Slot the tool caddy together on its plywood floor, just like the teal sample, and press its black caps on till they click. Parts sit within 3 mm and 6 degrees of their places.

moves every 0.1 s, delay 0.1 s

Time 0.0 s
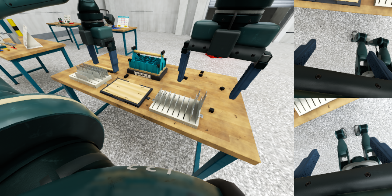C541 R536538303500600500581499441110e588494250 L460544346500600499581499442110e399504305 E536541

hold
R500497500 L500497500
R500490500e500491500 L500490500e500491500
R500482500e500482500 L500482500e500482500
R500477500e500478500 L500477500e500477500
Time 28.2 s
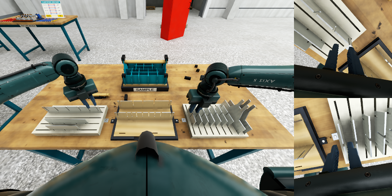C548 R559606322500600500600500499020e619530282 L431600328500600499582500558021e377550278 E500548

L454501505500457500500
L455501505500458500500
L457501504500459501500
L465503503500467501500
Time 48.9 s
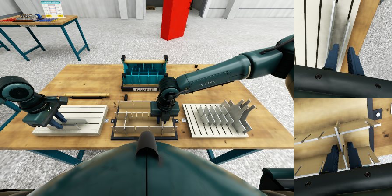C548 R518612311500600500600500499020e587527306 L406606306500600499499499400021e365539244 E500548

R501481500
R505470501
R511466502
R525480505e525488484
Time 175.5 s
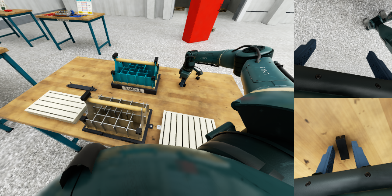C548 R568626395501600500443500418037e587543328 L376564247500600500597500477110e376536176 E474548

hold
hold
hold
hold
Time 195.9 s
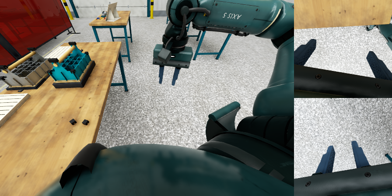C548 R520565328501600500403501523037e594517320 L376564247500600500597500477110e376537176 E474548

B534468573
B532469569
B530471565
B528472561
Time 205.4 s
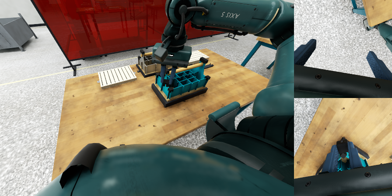C548 R520564329501600499405501531021e594517320 L376564247500600500597500477110e376536177 E474548

B492485529
B490480537
B488476545
B486473552
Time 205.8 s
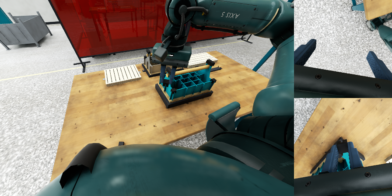C548 R520564329501600499405501531021e594517319 L376564247501600500597500477110e374536178 E474548

B485470557
B484467562
B483465566
B482463570
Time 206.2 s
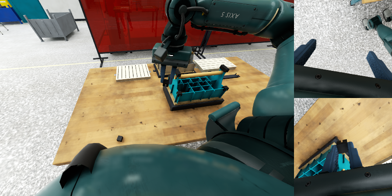C548 R520564329501600499405501531021e594517319 L376564247500600500597500477110e373536180 E474548

B482462571
B482461572
B482461572
B482462571
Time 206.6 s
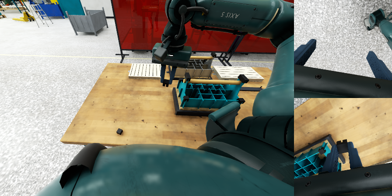C548 R520564329501600499405501531021e594517318 L376564247500600500597500477110e373536180 E474548

B483464569
B483465566
B484467562
B485470557
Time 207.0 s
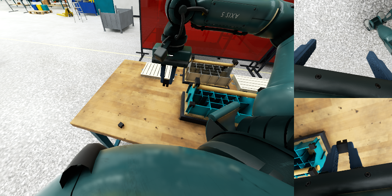C548 R520564329501600499405501531021e594517319 L376564247500600500597500477110e373536179 E474548

B487474550
B489477543
B490481536
B492485529
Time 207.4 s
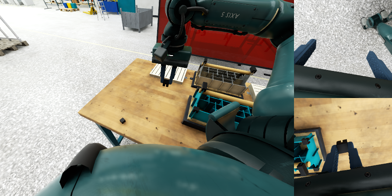C548 R520564329501600500405501531021e593517321 L376564247500600500597500477110e376536176 E474548

B494490520
B497494511
hold
hold
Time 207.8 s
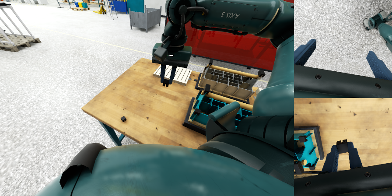C548 R520564329501600500405501531021e593517321 L376564247500600500597500477110e376536176 E474548

hold
hold
hold
hold
E487500
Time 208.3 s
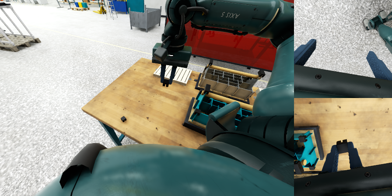C548 R520564329501600499405501531021e594517321 L376564247500600500597500477110e376536176 E474548

E465500
E445500
E443500
E460500
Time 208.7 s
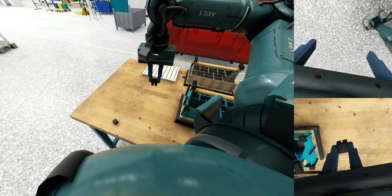C548 R505564331501600500401501516021e579517334 L375564228500600500600500491110e386536158 E465548

hold
hold
hold
hold
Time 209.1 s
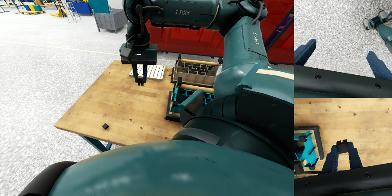C548 R494564331501600500400501506021e568517341 L376564215500600500600500502110e394536147 E459548

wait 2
R509500505
R520501510500501500500
R533502516
R541502521500502500500
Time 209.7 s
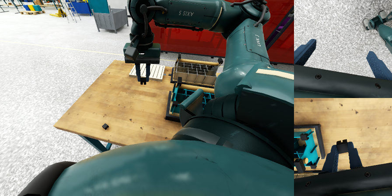C548 R499565333501600500400501506021e573520340 L376564215500600500600500502110e394536147 E459548

R545502523
R547502524500502499500
R548502524500502499500
R548502524501502499500
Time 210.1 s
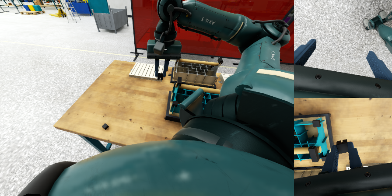C548 R518565342501600499400501509021e589530332 L376564215500600500600500502110e394536147 E459548

R547502524501502499500
R547503524500502499500
R547505524500502500500e515521479
R547508524500502500500e514519480
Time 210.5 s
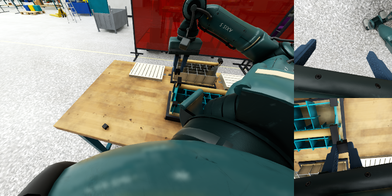C548 R536566351501600499401501512021e600540321 L376564215500600500600500502110e394536147 E459548

R546512523500502499500e513512480
R545515523501502499500e513502480
R544517523501502499500e514496479
R544518523500502499500e511491483
